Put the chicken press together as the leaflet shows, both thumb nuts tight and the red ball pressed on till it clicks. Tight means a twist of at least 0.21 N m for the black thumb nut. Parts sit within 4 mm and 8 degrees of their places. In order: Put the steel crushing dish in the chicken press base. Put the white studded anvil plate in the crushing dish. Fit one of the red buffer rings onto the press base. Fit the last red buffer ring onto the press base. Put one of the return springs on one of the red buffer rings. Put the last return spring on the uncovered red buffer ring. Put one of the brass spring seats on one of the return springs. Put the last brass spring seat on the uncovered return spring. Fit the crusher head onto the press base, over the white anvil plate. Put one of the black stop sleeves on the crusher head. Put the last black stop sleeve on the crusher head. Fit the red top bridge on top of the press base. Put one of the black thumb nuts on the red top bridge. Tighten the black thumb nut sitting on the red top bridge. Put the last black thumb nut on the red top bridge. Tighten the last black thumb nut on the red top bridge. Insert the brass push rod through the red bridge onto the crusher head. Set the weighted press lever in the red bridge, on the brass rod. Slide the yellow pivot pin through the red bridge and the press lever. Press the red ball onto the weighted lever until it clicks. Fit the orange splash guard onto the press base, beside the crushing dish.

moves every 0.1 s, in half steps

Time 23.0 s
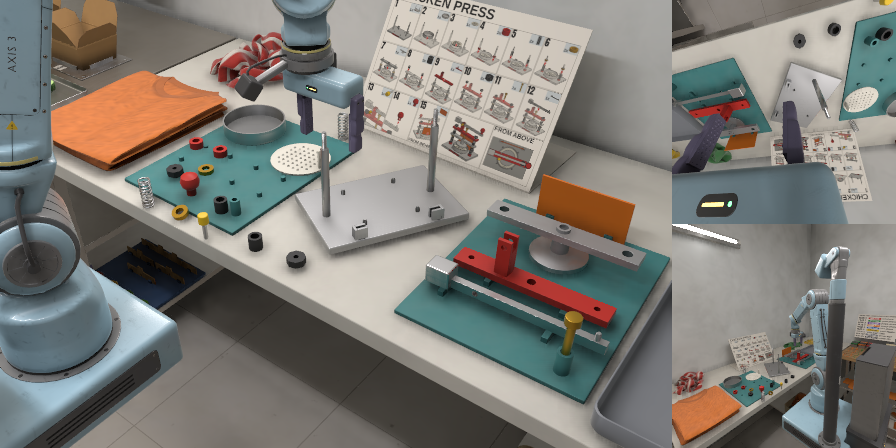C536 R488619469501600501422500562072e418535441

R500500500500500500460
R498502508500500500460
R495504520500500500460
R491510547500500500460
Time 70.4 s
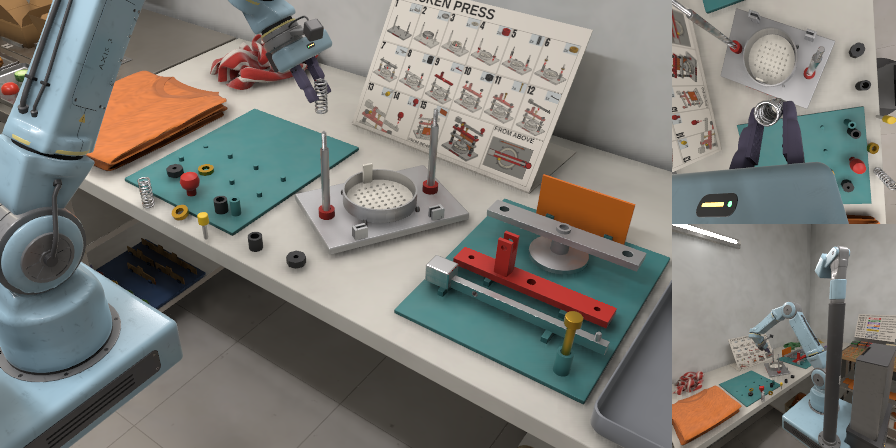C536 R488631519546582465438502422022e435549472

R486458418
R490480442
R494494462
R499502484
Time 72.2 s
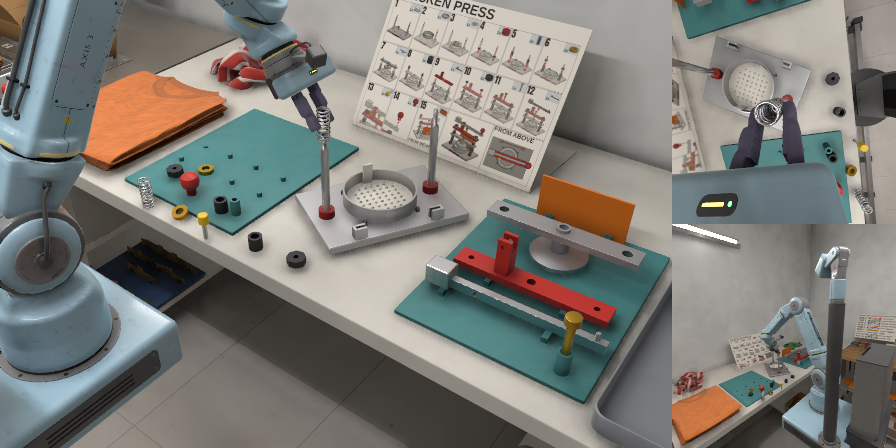C536 R489636501545581464437500422022e434545463

R500528500
R500524500
R498532499
R500546500e524518514
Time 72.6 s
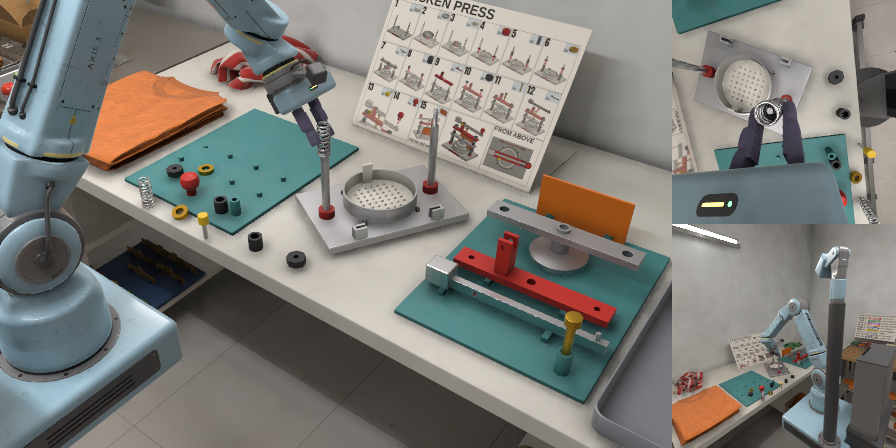C536 R489643501545581464437500422022e436547466

R500558500
R500566500
R497568501
R499570502
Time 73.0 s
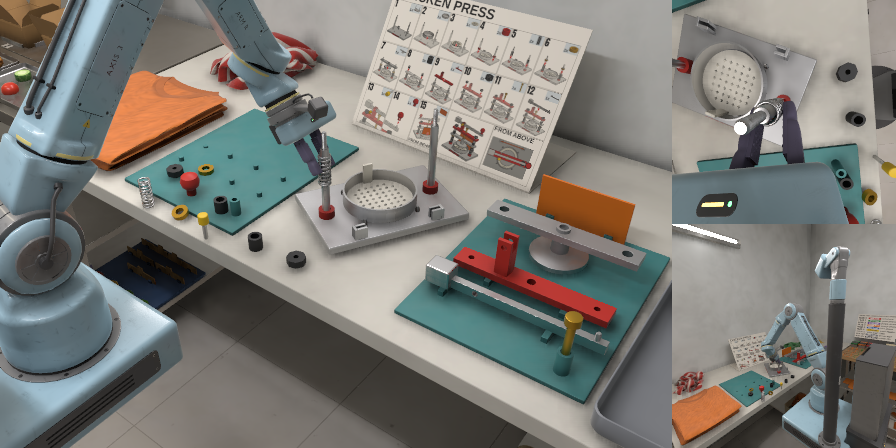C536 R489656501545581464437500422022e443553472

R500562500
R498550499
R498532499
R500518500
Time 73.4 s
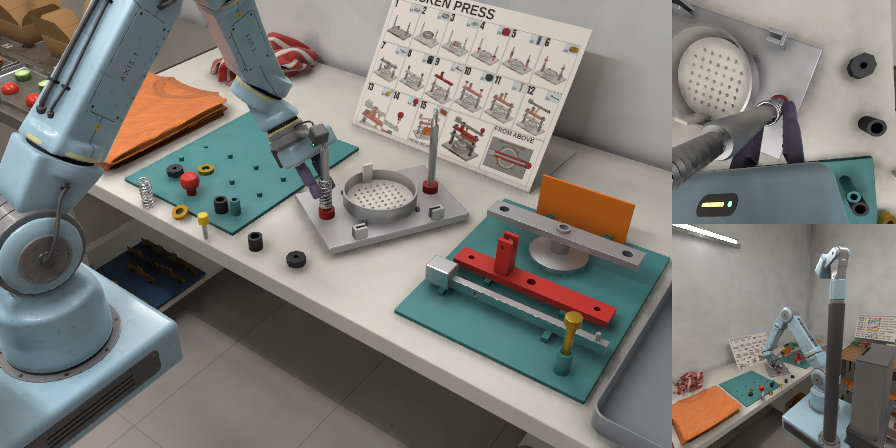C536 R489667501545581464437500422022e447559477

R500506500
R500502500
hold
hold
R500500500500500500515
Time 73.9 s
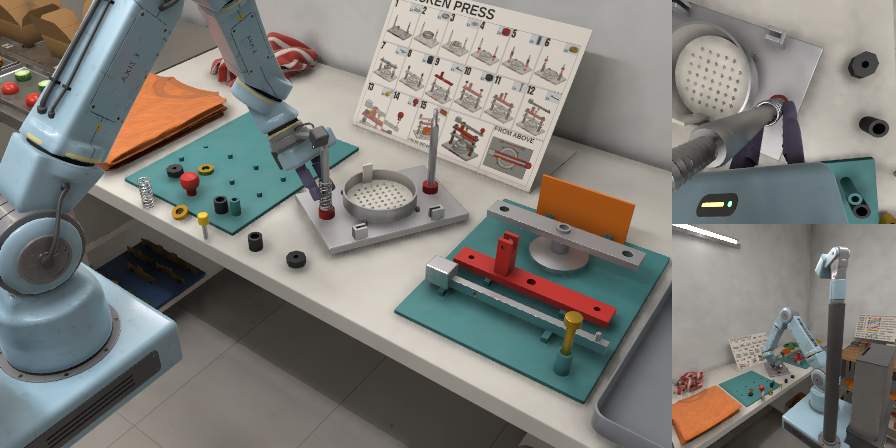C536 R489668501545581464437500422022e448559478

R500500500500500500508
hold
hold
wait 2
R495492502
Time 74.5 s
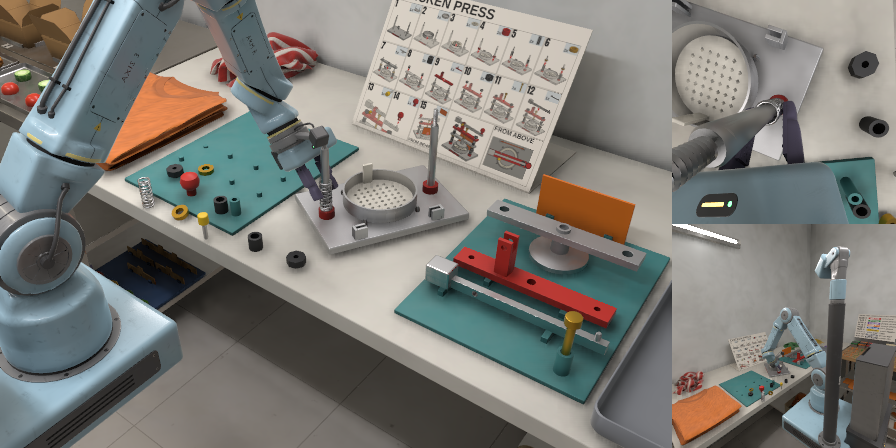C536 R489668501545581464437500422030e448559478

R488480503
R479458512
R474442521
R468436525
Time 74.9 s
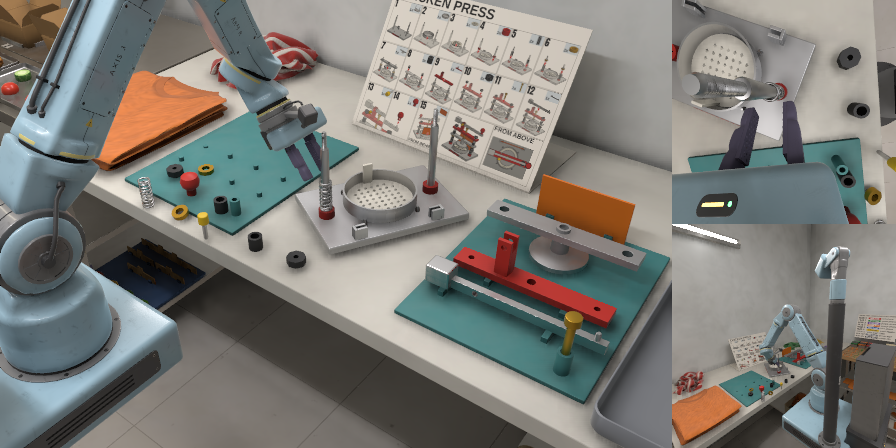C536 R484658505545582464438500422030e443554475

R465440523
R454464518
R438488515500500500505e477490502
R413508514e476496513
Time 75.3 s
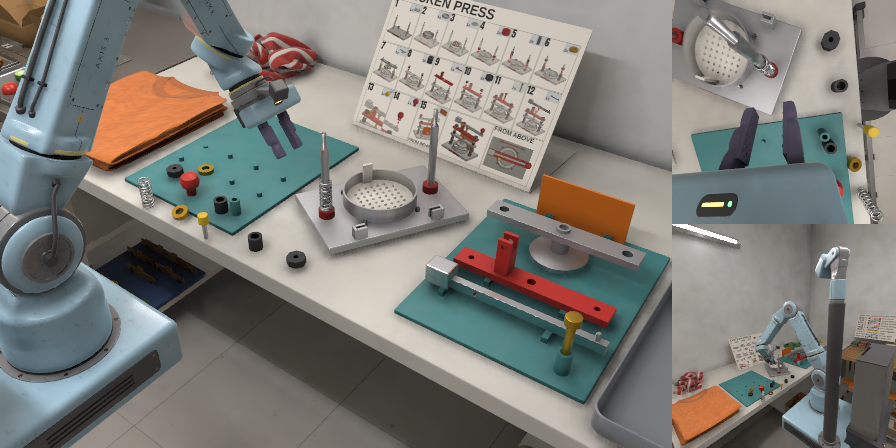C536 R472652508545582464437501422033e435550473

R396518514e469498523
R386522516e467502528
R382522515
R382522515
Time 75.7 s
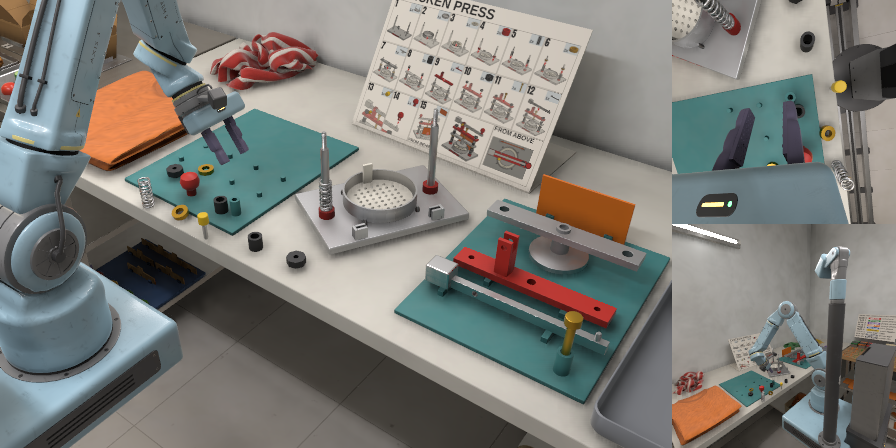C536 R450656511545582464438500422035e428550479

R381520516
R383522517500500500500
R386522516
R393520515502500501500
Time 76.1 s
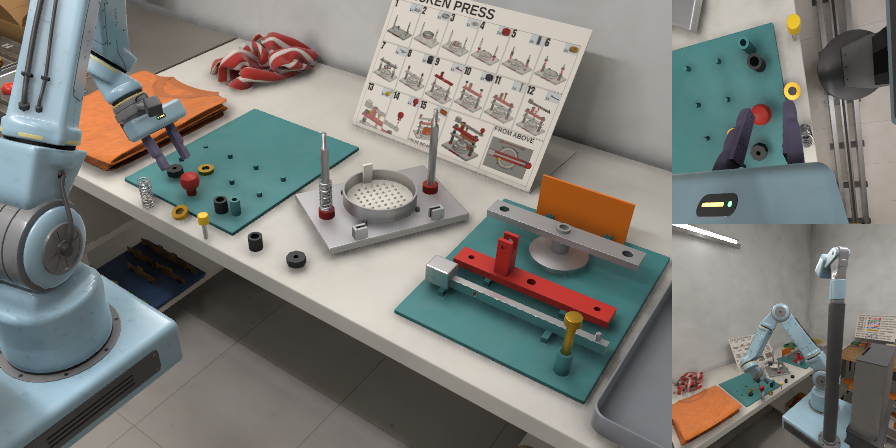C536 R421661515546581465438501422035e419553489

R410516512
R436512509
R462508506
R484504501
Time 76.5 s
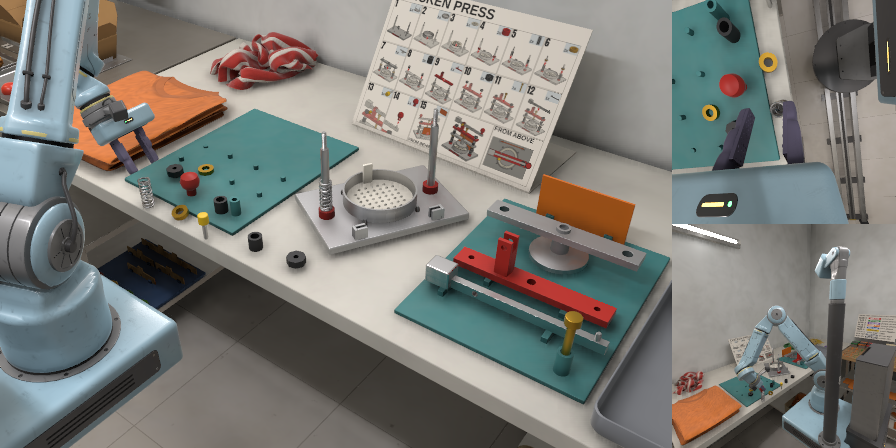C536 R408663517545582465438501422035e413556494

hold
hold
hold
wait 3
R498510499
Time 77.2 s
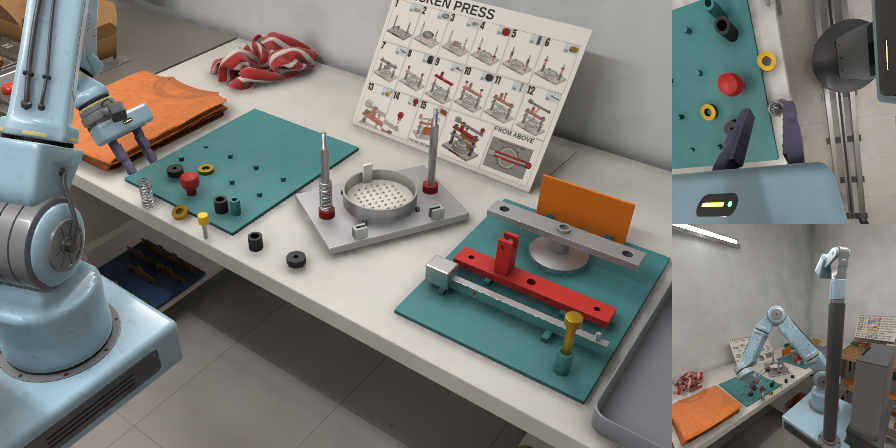C536 R408664517545582465438501422035e413556494

R496520500e506514516
R496528500e508520521
R498530499
R500530500
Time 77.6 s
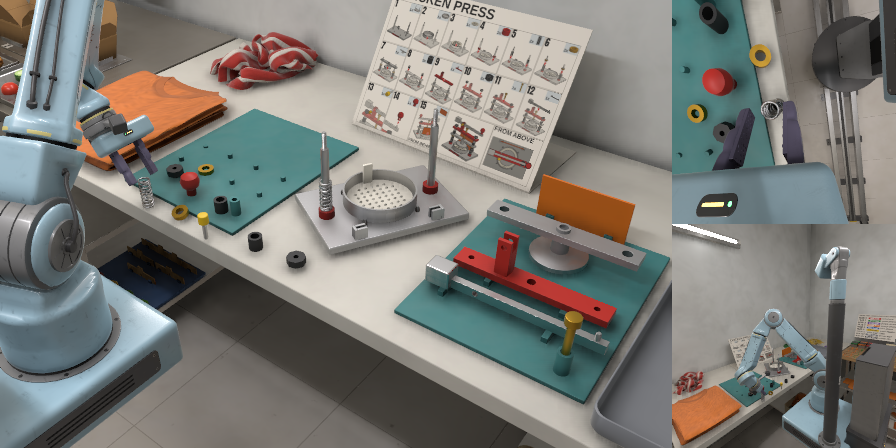C536 R407670517545582465438501422035e414560499

R500530500
R503522504
R505512507
R505506504
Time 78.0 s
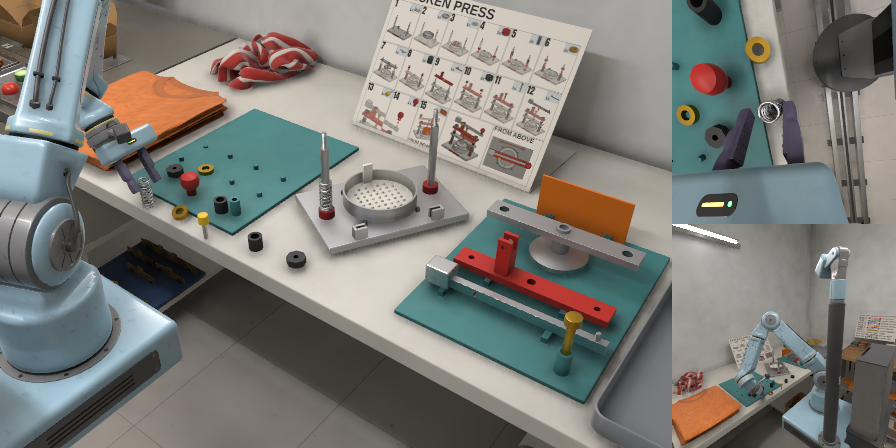C536 R408674518545582465438501422035e414563502

hold
hold
R500498500500500500465
hold
R500500500
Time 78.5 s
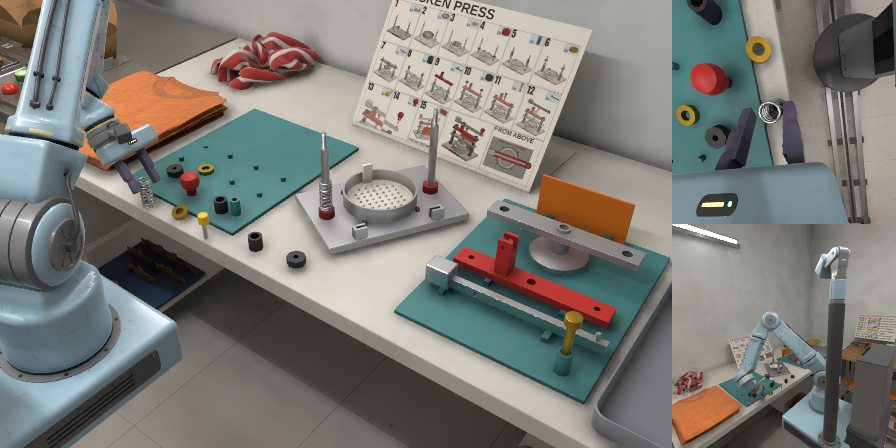C536 R408674518545582465438501422028e414564502

hold
hold
hold
hold
hold
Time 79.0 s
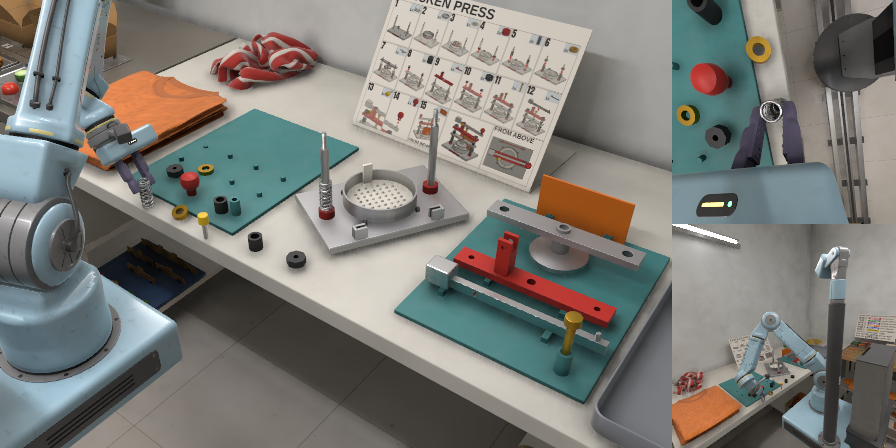C536 R408674518545582465438501422020e414564502

R500486500
R502470501
R513452500
R530438501
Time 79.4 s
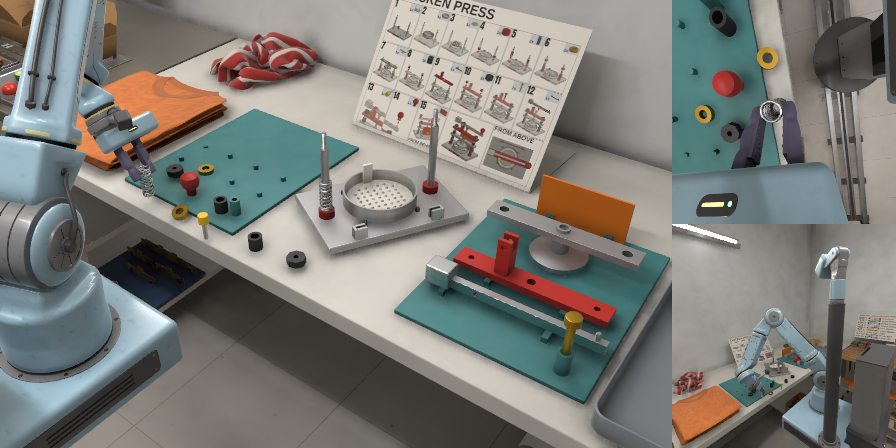C536 R409668518545582465438501422020e414559498

R559432502
R585434503
R607446504
R619458506
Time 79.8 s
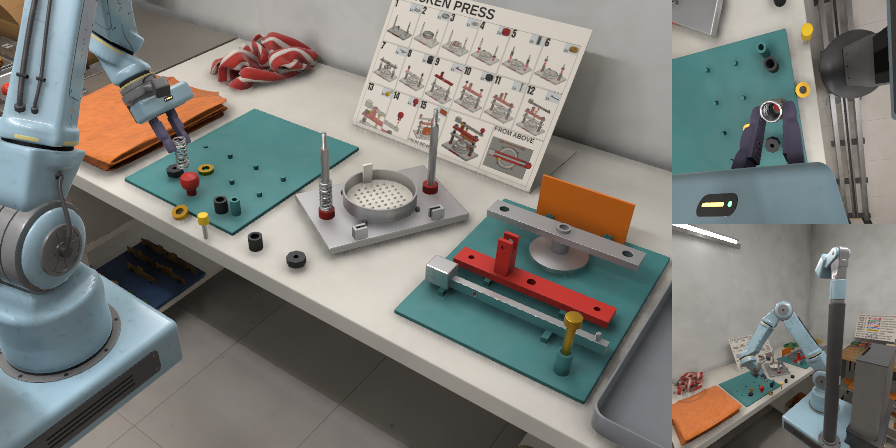C536 R430653519545582465438501422020e419551485

R622466505
R622468505
R620468504
R624466506e542502478
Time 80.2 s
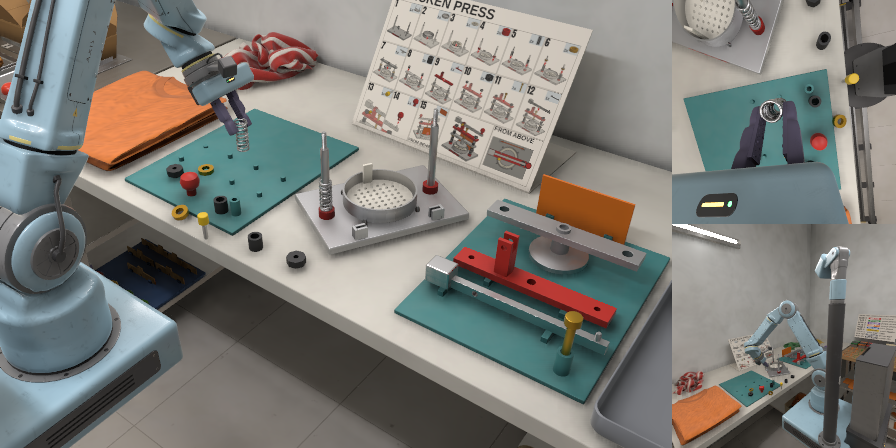C536 R457645520545582465438501422020e427549478

R624466506
R622468505
R622468505
R624466506
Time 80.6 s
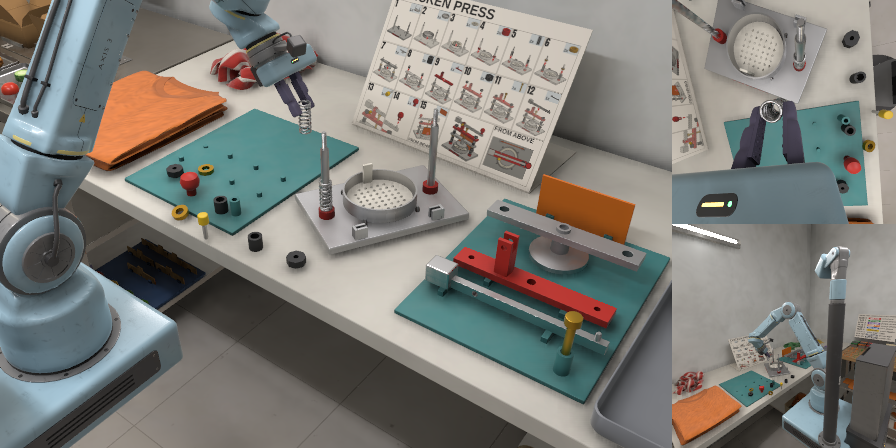C536 R485638521545582465437501422020e436551475

R623468508
R623468508
R620468504
R621468507
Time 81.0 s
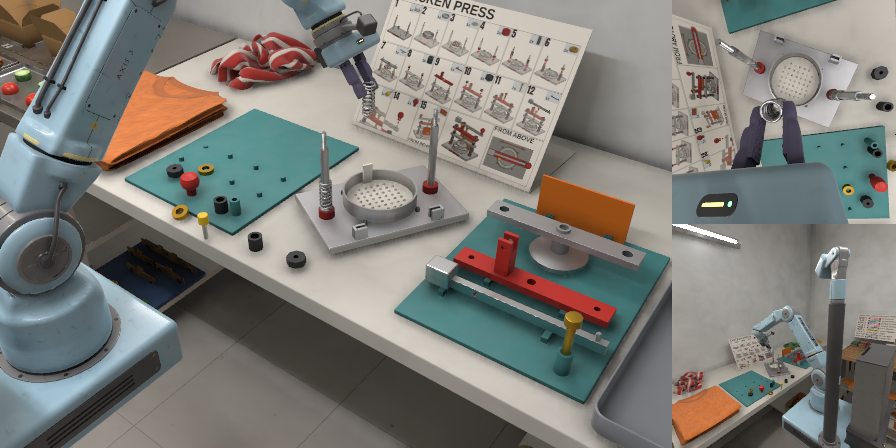C536 R512630522545582465438501422020e446557476

R615470506
R599474505
R569482504
R540490504
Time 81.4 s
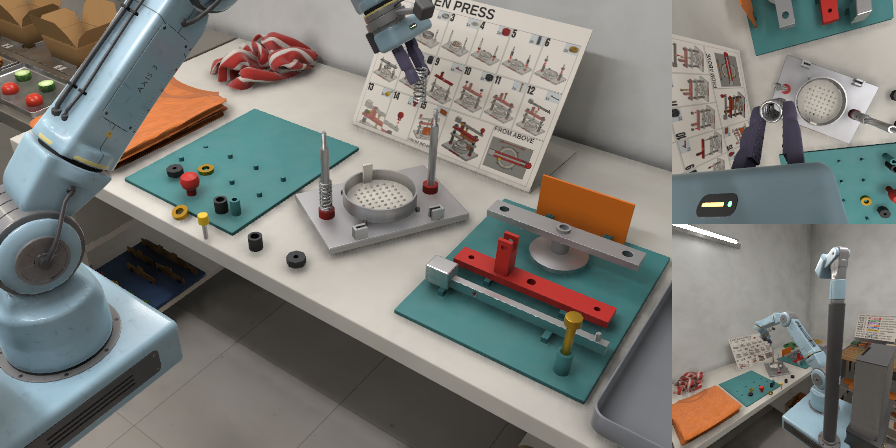C536 R530626523545582465438501422020e455566479

R518494504
hold
hold
hold
R500500500
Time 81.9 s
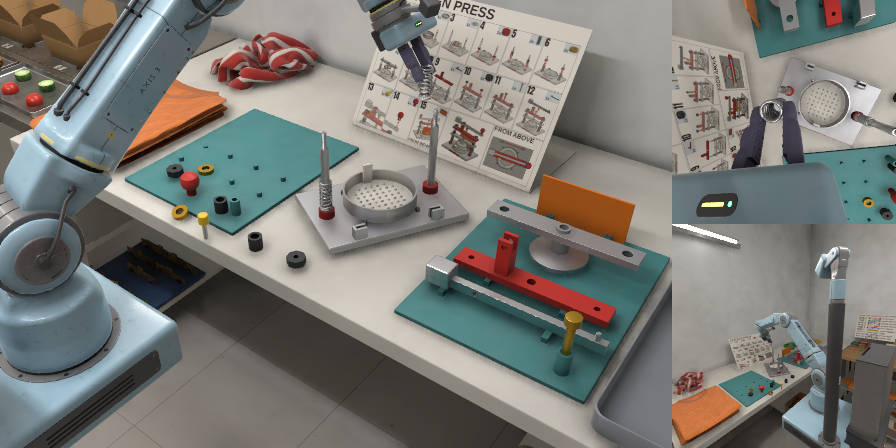C536 R532625523546582465438501422020e457567480

hold
hold
R510502489
R520504481e516504485
R521512479
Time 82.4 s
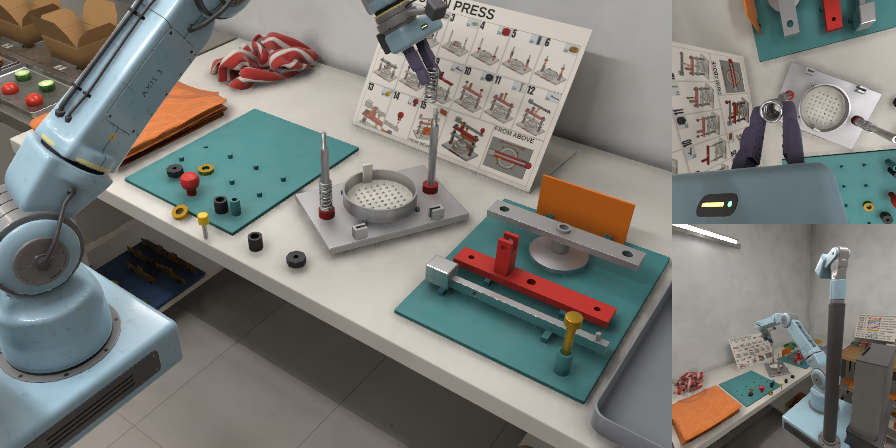C536 R534625521546582465438501422020e458568479

R516520485
R507526495
R502530496
R501532498
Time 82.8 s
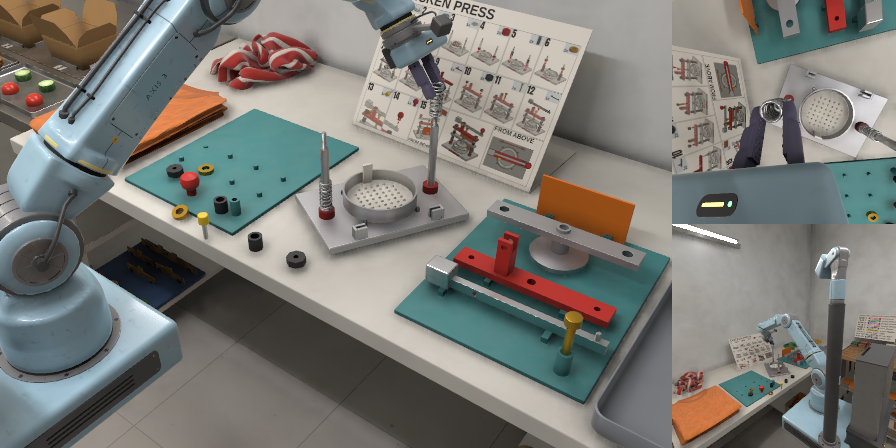C536 R536632519546582465438501422020e460569478

R500530500
R499526502
R500524500
R500532500
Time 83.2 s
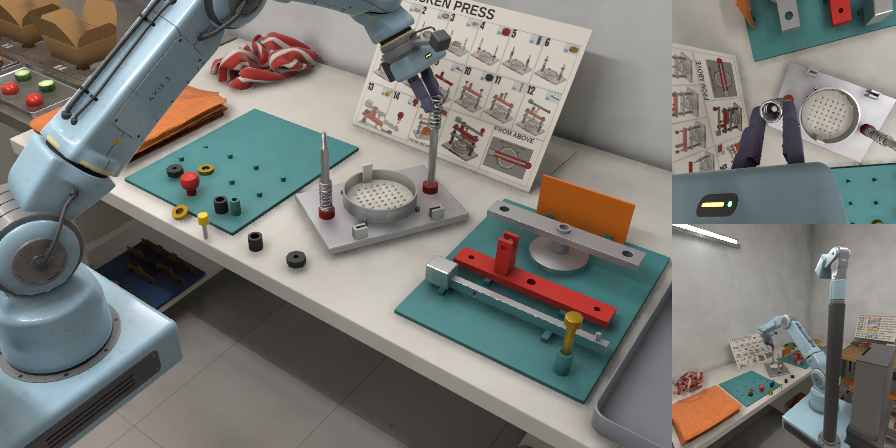C536 R536637519546582465438501422020e461571479

R500546500
R498560499
R498566499
R498570499
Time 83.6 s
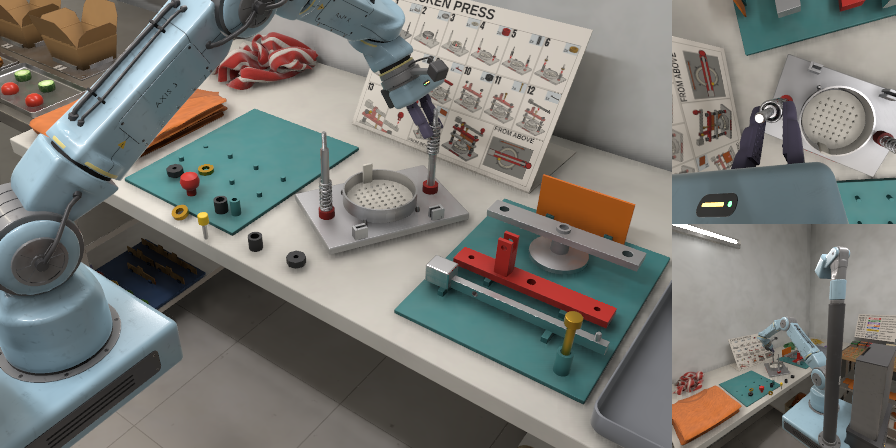C536 R536651519546582465438501422020e464575480

R498570499
R498564499
R498550499
R499534497
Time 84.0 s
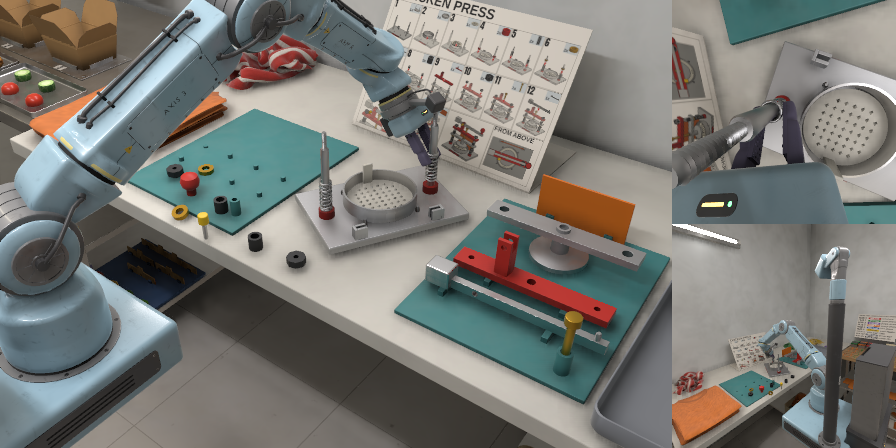C536 R536663519546582465438501422020e467581483

R499518497e511508496
R499508497
hold
hold
R498500499
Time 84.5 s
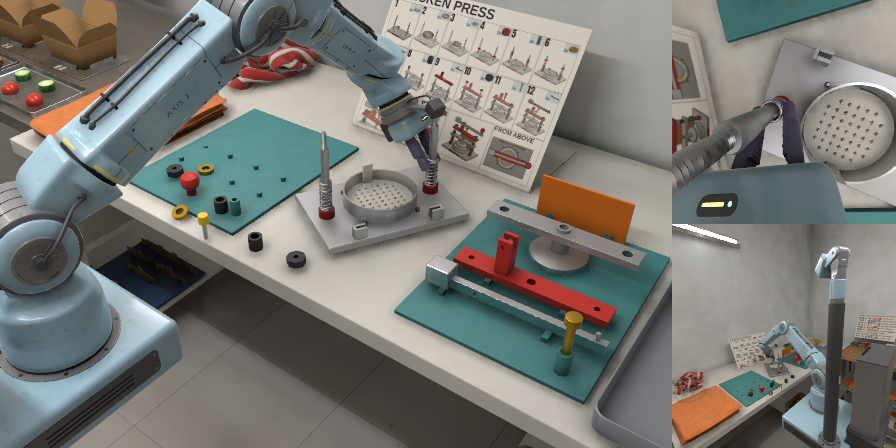C536 R536665519546582465438502422020e468582483

R498500499500502500515
R498500499500502500509
hold
hold
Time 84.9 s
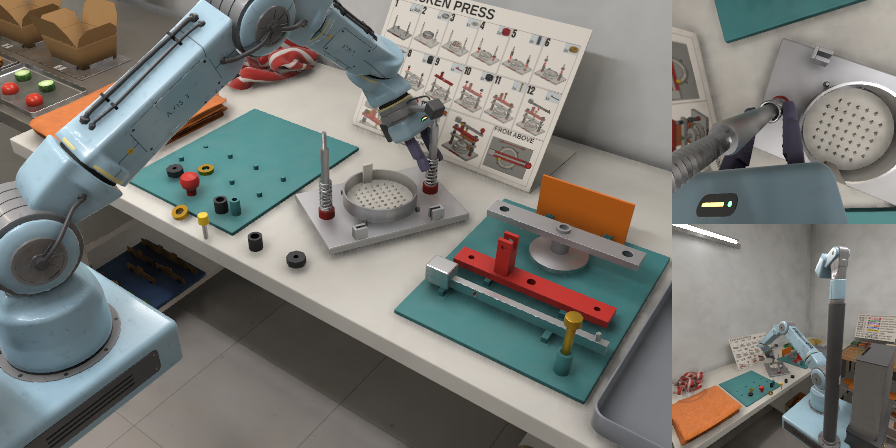C536 R536665519546582465437502422030e468582483

hold
hold
R496490500
R489480504
R479458512
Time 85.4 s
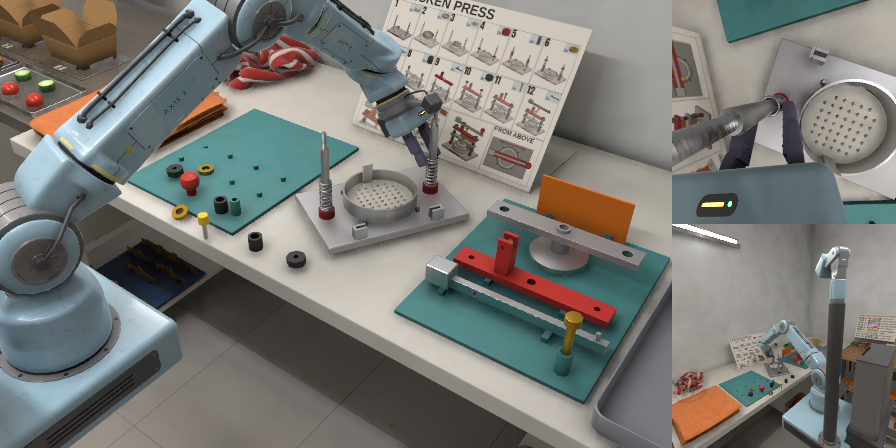C536 R534662520546582465437501422030e467580483

R473442520
R469432523
R465442521500502500500
R453466520500512500500
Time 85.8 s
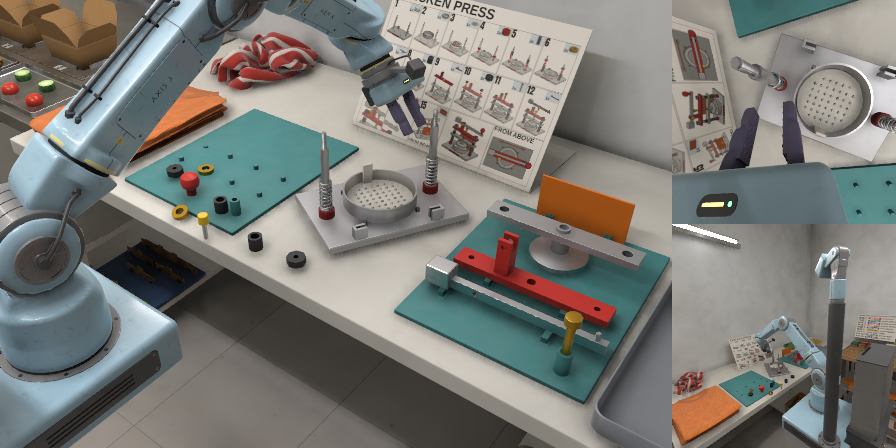C536 R527649524545582464436502423030e461573483

R437492516500522500512
R415516519500532500500
R395526521500540500500
R382530524499544502500e470508535
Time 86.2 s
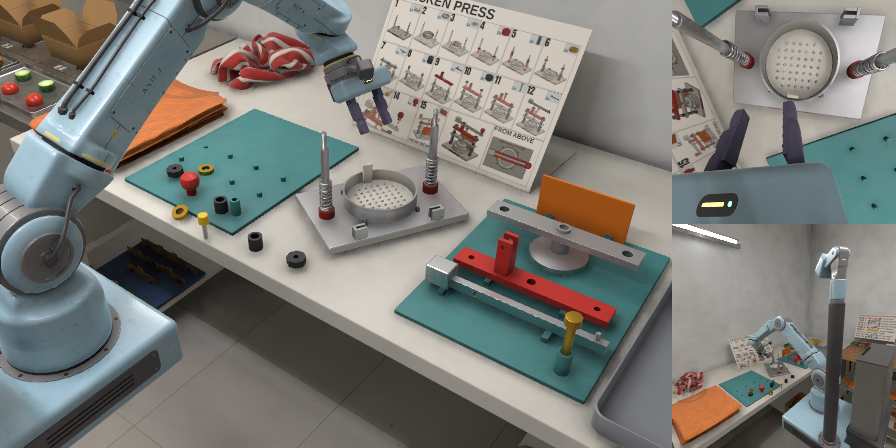C536 R510652528536582456421502439042e454572489

R382530524499544502500e473510534
R382532524500546500500e473512534
R377532525500546500500
R380532524499544502500
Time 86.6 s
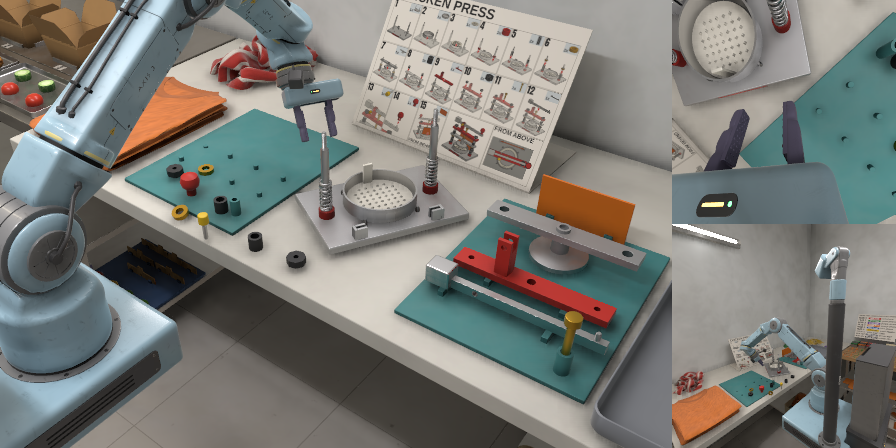C536 R483659533519582446405502469042e447574496

R380532524499546502500
R381532525500546500500
R381532527500546500500
R381532527502546501500
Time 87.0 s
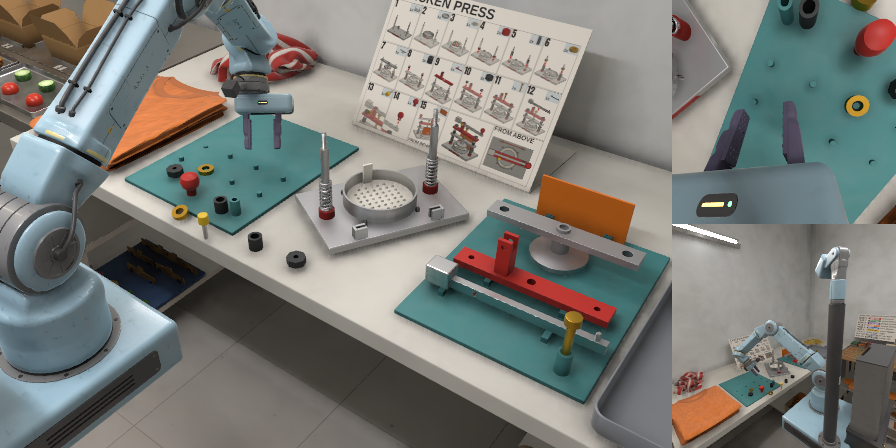C536 R453666540497582443400501507042e441577503

R383532526502544501500
R389528524502542501500e486514520
R402526524501536503500
R435518515501526503500
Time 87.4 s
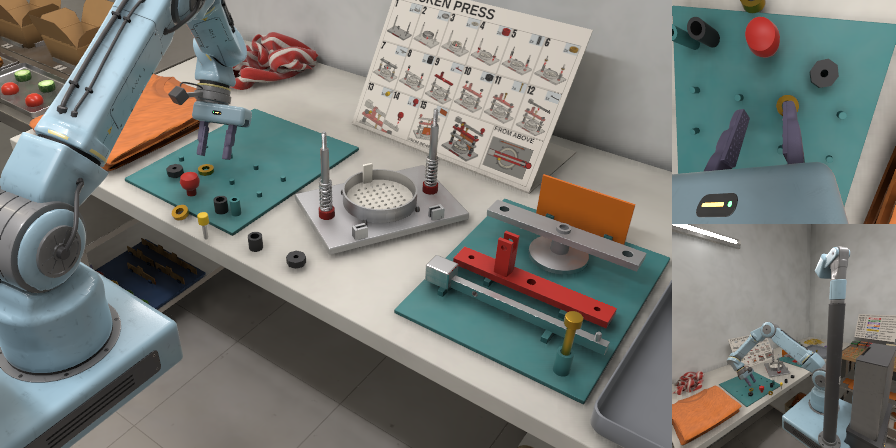C536 R431672545480582447407501536041e438580507

R460510510500516500500
R484504506
hold
hold
hold
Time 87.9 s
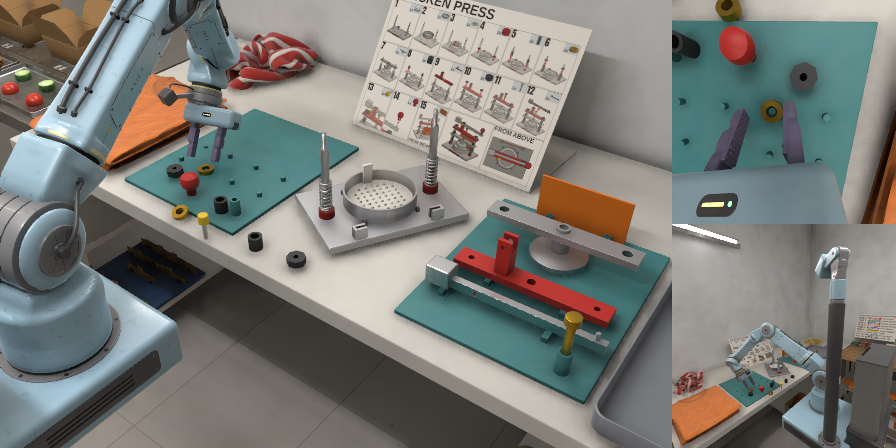C536 R428673546478582448408501540042e436580508

hold
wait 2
R500516500
R502530501
R506532501499500502500
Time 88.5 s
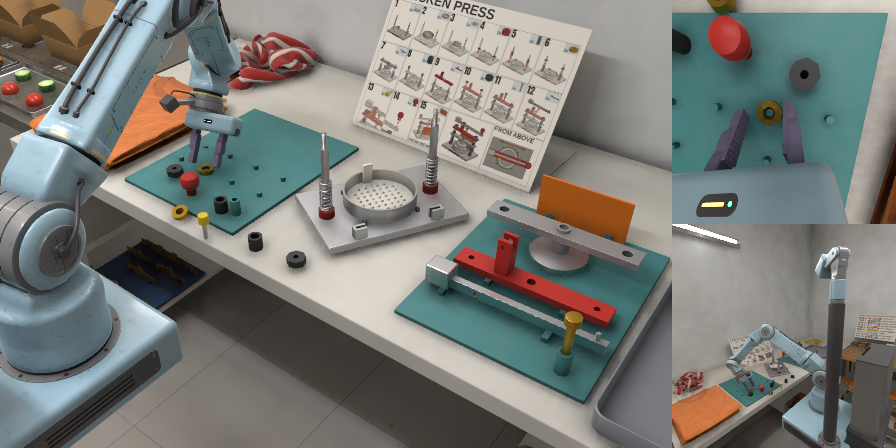C536 R428676546478582448408501540042e437583510

R508522497
R506512496
hold
hold
R500500500500500500460
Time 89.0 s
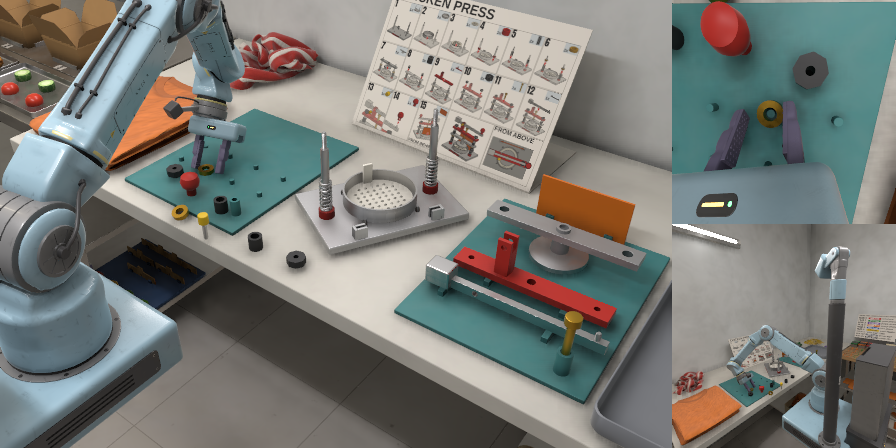C536 R429680545477582448408500540042e438585510

R500500500500500500460
R500500500500500500461
hold
hold
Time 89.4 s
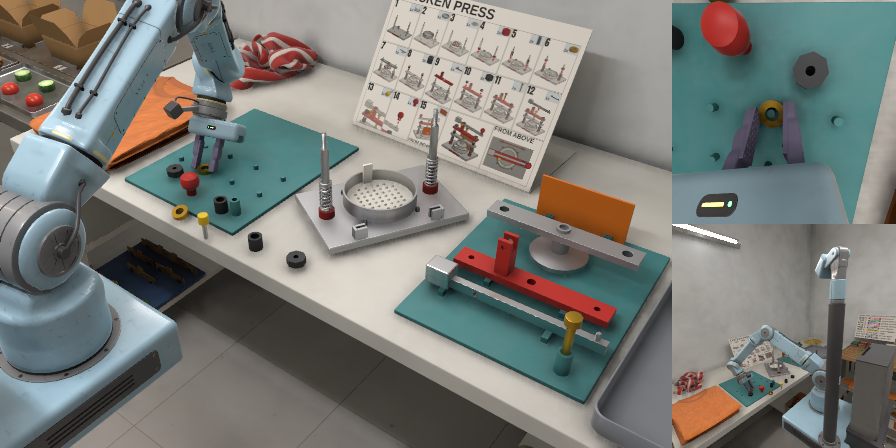C536 R429680545477582448408500540027e438585510

hold
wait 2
R500486500
R503470499
R510458494
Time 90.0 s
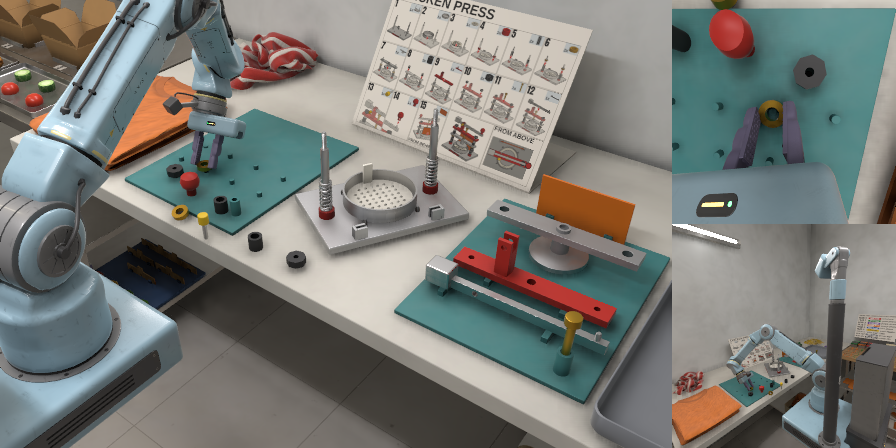C536 R429676545477582448408500540027e437583509

R521450488
R545446475
R567442461
R581440452500502500500
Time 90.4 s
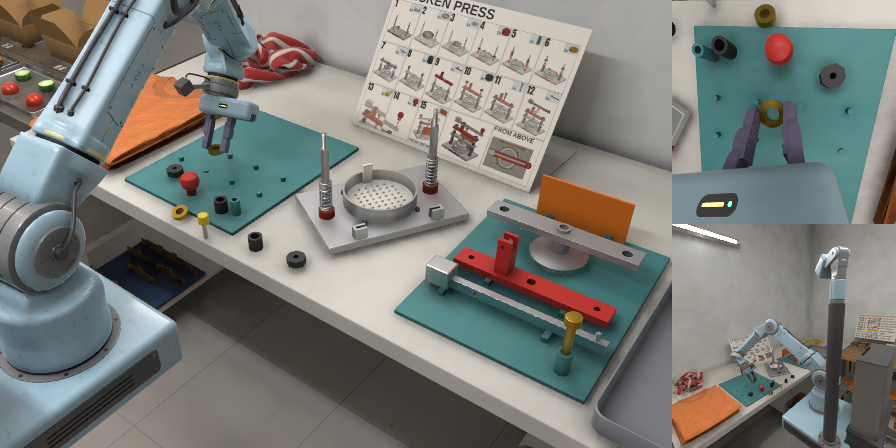C536 R439665540477582448408500540027e440574502

R584436449
R587434448
R587436448
R587434448
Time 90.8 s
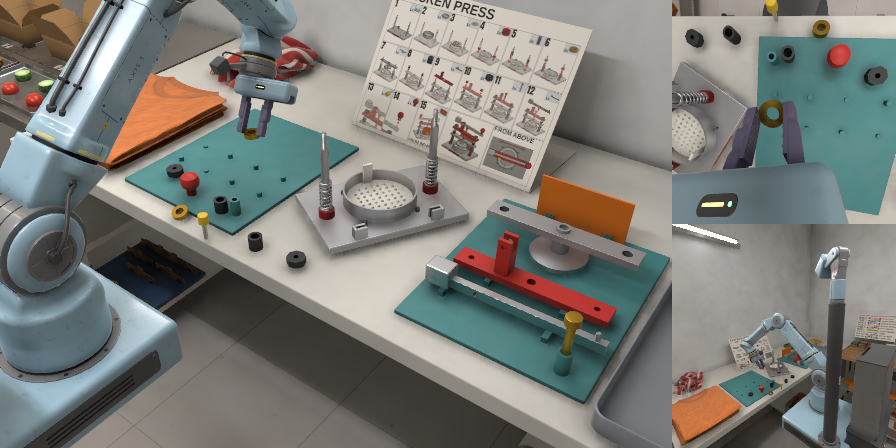C536 R458650528477583448409500541027e445566490

R587434448
R589434447
R586440450e523488460
R583456451
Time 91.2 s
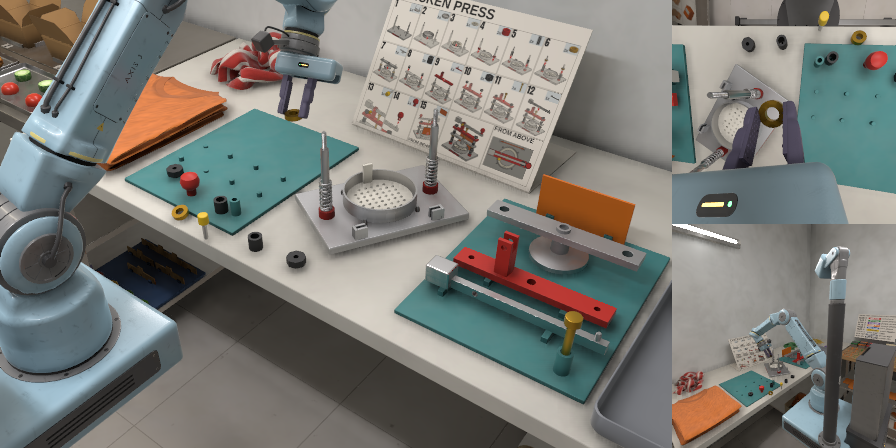C536 R477636517477583448409500541027e449561480

R574478456
R555494469
R532502480
R513502491500500500500
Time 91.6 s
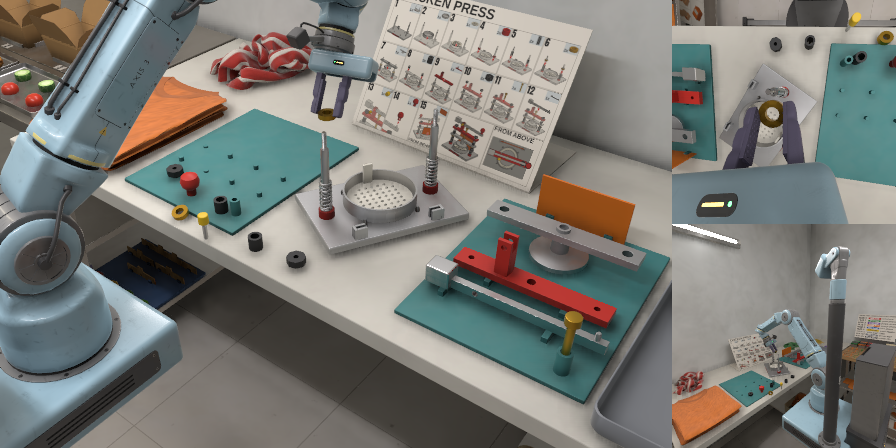C536 R489633509477582448409500541027e453562477

R504500497
hold
hold
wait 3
R493504486
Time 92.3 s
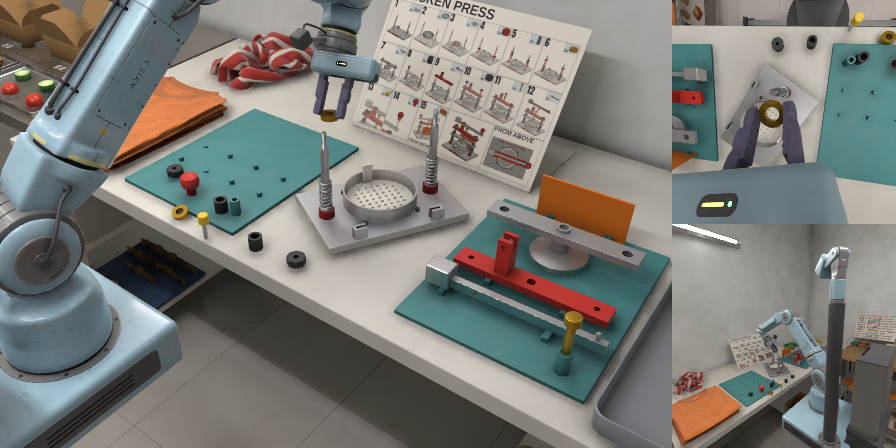C536 R490633509477582448409500541027e453562477

R489508472502500501500
R489512472
R492518480502502501500
R495524491
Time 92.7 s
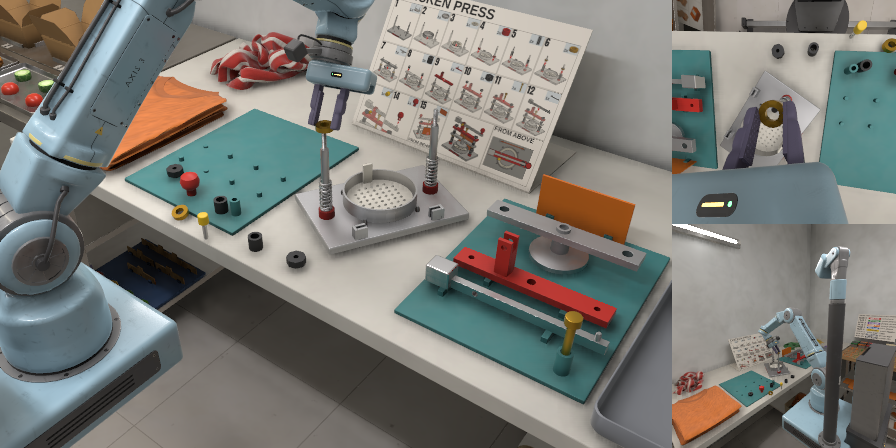C536 R488636504476583449409499541027e452560473

R499530497
R500532500
R500530500
R500526500
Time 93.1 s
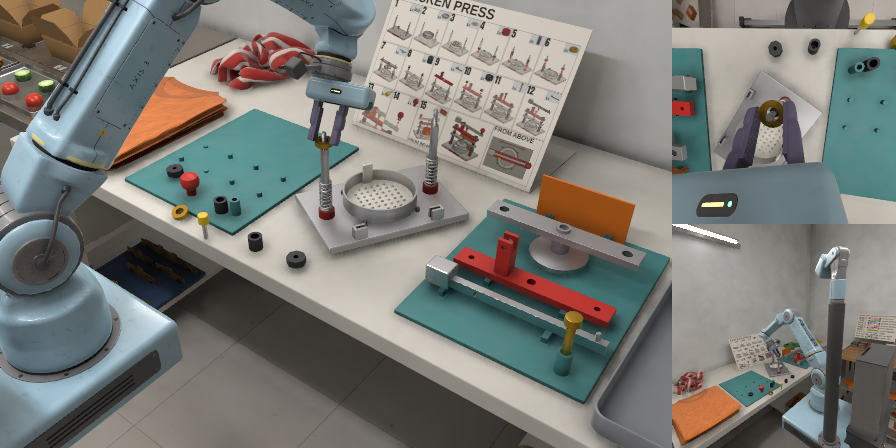C536 R488643504476583449409499542027e454562474

R500526500
R500536500
R500550500
R500558500
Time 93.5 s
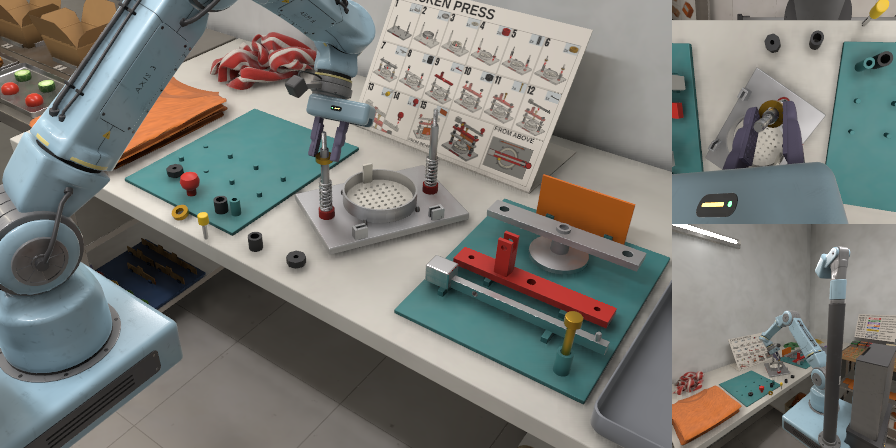C536 R488651504476583449409499542027e457565476

R500556500
R498538499
R500520500
hold
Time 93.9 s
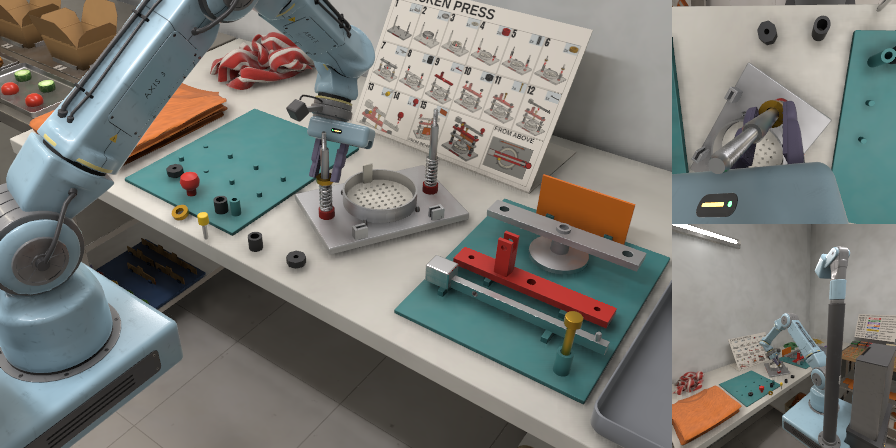C536 R488660504476583449409499542027e460569478

hold
R500502500500498500514
R500502500500498500510
hold
